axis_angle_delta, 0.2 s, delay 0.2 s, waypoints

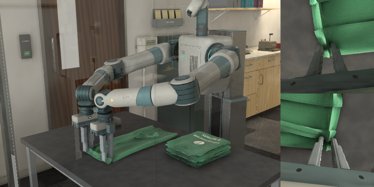R 727 68 18, 1 1 -100, 96 27 1, 22. L 684 204 17, 0 1 -100, -96 -28 0, 21. Base. Camera 1114 1440 610, -42 -88 -23, -90 44 -2

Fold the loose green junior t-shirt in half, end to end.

right position: -0.4 -0.3 -0.4; rotation: -0.55 0.73 -0.40 0.8; gripper: 1.2
left position: -0.5 -0.2 -0.4; rotation: -0.67 -0.11 -0.73 0.8; gripper: 1.3
base: 0.0 0.0 -0.1
